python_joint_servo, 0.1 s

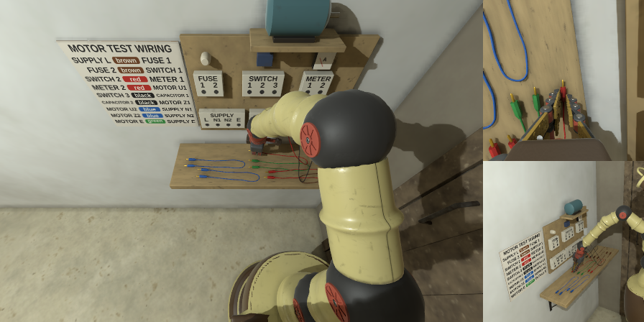R joints -12 5 36 97 -23 24 -46, 630 87 23, 37 -8 -93, 91 -19 38, 12. Torso joints 120. Base. Camera 49 190 742, 59 -3 -81, -4 -100 0
arm.servo_j([-0.214, 0.081, 0.622, 1.693, -0.393, 0.415, -0.810])
arm.gripper.move(0.012)
torso.move(0.120)
base.move(0.000, 0.000, 0.000)

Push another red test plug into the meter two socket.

arm.servo_j([-0.214, 0.083, 0.621, 1.693, -0.390, 0.416, -0.814])
arm.gripper.move(0.027)
